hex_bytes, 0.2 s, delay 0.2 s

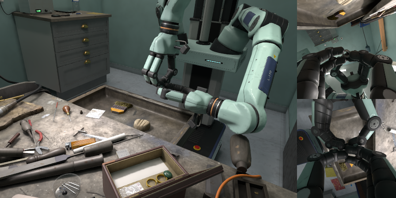R 53 287 681, -10 99 -9, -73 -14 -67, 0, tips 0 -7 158, 15 6 158, -15 7 160. L 66 297 669, -79 1 61, -59 -31 -75, 10, tips 0 19 159, 15 -15 160, -15 -12 160. Camera 453, 3 45 89, 100 -6 0

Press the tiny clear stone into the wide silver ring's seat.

8007FE80C800800800FFF800800800800800800800800800800800800800800800FFF800800800800800800800800800
